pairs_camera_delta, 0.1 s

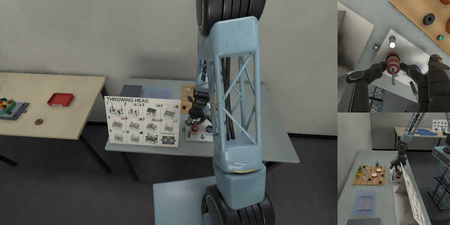R 170 68 984, 2 61 79, 90 -35 25, 30, tips 0 -29 175, 30 102 174, 0 24 178, -30 102 174. Base. Camera 1713, 0 -62 -79

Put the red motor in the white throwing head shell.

position x=+0 y=+3 z=+2 rotation rx=+0.0 ry=+0.0 rz=+0.0 grip=-15 thumb thumb_x=+0 thumb_y=+11 thumb_z=-4 index index_x=+0 index_y=+6 index_z=-4 middle middle_x=+0 middle_y=-17 middle_z=-6 ring ring_x=+0 ring_y=+6 ring_z=-4
